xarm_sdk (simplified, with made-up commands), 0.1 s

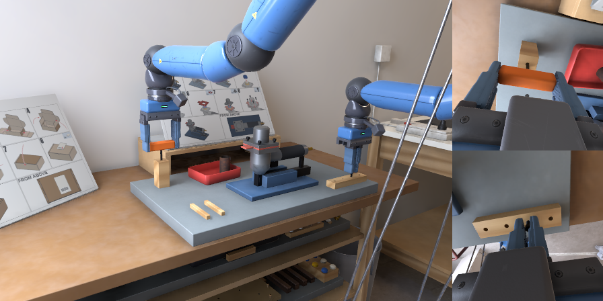R 370 -182 74, 0 0 -100, -3 -100 0, 9. L 628 296 148, 0 0 -100, -2 -100 0, 75. Base. Camera -310 746 419, 79 -56 -27, -57 -82 2
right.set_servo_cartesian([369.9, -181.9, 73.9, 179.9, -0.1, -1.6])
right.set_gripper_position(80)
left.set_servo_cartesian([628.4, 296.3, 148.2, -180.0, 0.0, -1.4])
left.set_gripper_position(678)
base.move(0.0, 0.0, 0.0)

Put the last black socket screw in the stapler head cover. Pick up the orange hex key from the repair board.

right.set_servo_cartesian([375.4, -169.9, 95.5, 179.9, -0.1, -3.4])
right.set_gripper_position(4)
left.set_servo_cartesian([628.4, 296.3, 148.0, -180.0, -0.1, -1.4])
left.set_gripper_position(588)
base.move(0.0, -0.1, 0.0)
